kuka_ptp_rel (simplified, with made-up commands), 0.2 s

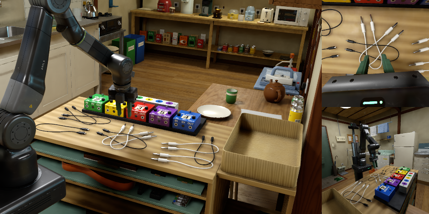R joints 3 31 95 6 44 -27, 538 -71 129, 19 7 -98, 34 -94 0, 33. Torso joints 449. Base. Camera -536 -970 720, 77 52 -37, 57 -82 5

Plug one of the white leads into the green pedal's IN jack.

PTP_REL {A1 -4.09, A2 3.97, A3 -4.01, A4 0.12, A5 -1.17, A6 1.88}
GRIP(29.8)
